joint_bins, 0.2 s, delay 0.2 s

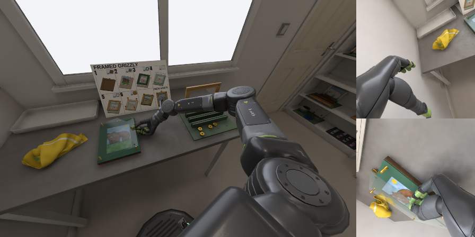R joints 85 51 -105 90 -42 32 -75, 547 -119 57, 25 97 -1, 5 -2 -100, 0, tips 15 39 124, 21 51 125, 7 50 124, -10 43 56, -22 41 51. L joints 59 120 -19 124 114 -74 21, 298 407 348, 0 0 -100, -100 0 0, 96, tips 15 12 123, 21 -106 124, 4 -106 125, -13 -107 122, -28 -104 102. Torso joints 230. Base. Head -36 41. Camera 109 -49 540, 55 -45 -71, -59 -81 6

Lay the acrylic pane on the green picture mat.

128 129 128 129 128 128 128 0 127 129 128 128 128 129 128 127 128 128 128 128 128 128 128 128 128 128 128 128 128 128 255 128 128 128 128 128 128 128 128 128 128 128 128 128 128 128 128 128 128 128 128 128
